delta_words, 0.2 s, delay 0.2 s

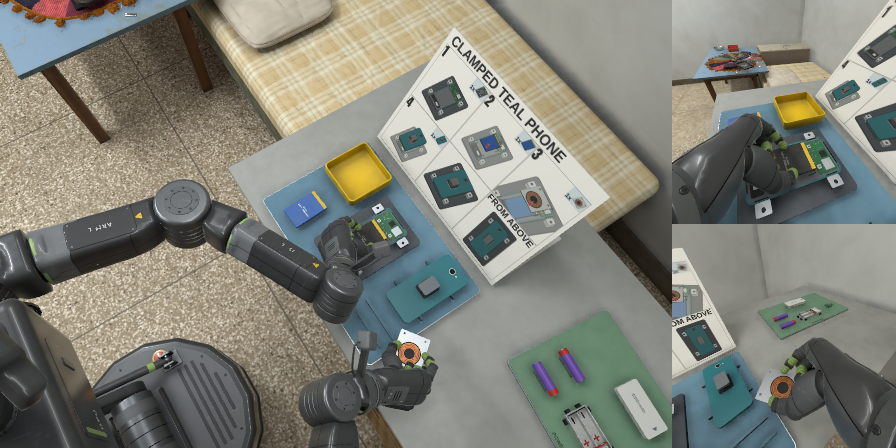R 145 913 115, 24 77 59, 92 0 -38, 25, tips 15 17 125, 15 69 126, 7 44 66, -10 42 59, -21 41 53. L 63 961 353, 51 80 32, 53 1 -85, 20, tips 15 -22 124, 15 -70 125, 6 -44 66, -10 -41 59, -21 -41 54. Base. Camera 1013, 1 93 37, 100 -1 0

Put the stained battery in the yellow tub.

R right 0 close 15t500507499i501493498m500500500r500500500l500500500 L left 3 up 28 away 62 tipnear 3 cw 2 tipleft 5 close 15t501494499i501505499m500500501r500500500l500500500 B500500500
